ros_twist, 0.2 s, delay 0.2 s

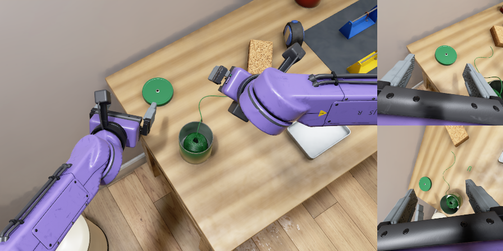R 530 -206 250, 54 -18 -82, -75 -55 -37, 94. L 664 -24 126, 61 -55 -57, -67 -74 -1, 94. Camera 269 54 892, 34 -20 -92, -50 -86 0

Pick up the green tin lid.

right_twist: {linear: {x: 0.085, y: -0.054, z: -0.143}, angular: {x: 0.28, y: 0.37, z: -0.91}}
right_gripper: {position: 0.094}
left_twist: {linear: {x: 0.032, y: -0.053, z: -0.018}, angular: {x: 0.00, y: 0.00, z: 0.00}}
left_gripper: {position: 0.094}
